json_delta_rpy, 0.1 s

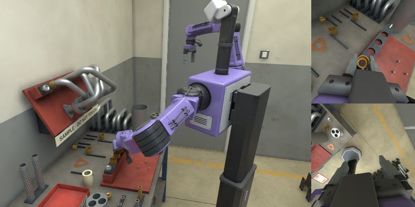R 468 -379 1267, 0 0 -100, 0 -100 0, 94. L 411 334 895, 65 -36 -67, -49 -87 -1, 34. Base. Camera -348 932 1523, 61 -71 -36, -75 -66 2

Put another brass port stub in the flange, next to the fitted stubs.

{"left": {"grip": 0.52}}
